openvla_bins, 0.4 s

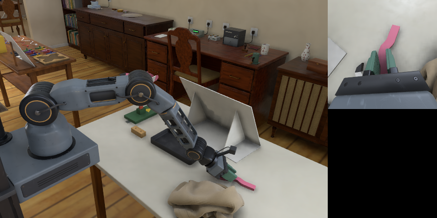R 270 264 1101, 77 60 21, -11 46 -88, 20. Base. Camera 1556, 1 -88 -47

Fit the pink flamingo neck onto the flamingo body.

128 104 115 128 128 128 0 128 128 128
